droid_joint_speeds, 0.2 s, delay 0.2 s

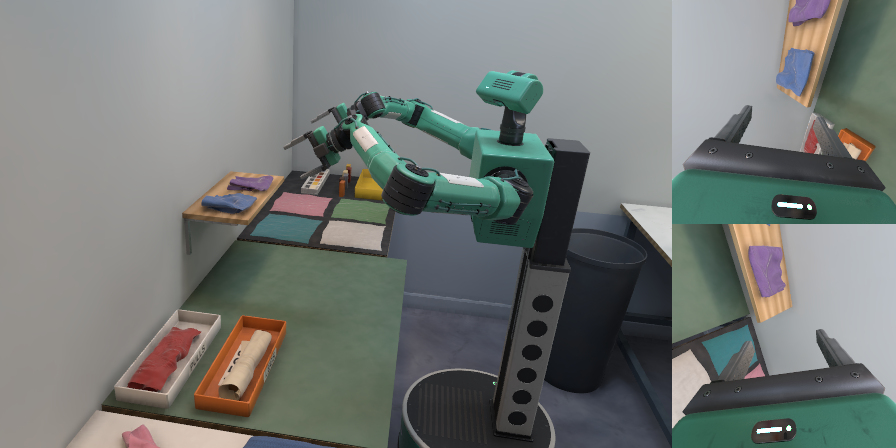R joints 102 43 -81 112 52 -78 -20, 683 -158 1283, 85 7 -53, 53 -1 85, 90. L joints 110 48 -92 113 53 -73 -19, 685 203 1282, 85 0 -52, -52 0 -85, 90. Torso joints 685. Base. Camera 316 1724 1754, 14 -91 -39, -98 -18 5

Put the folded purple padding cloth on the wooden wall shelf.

done
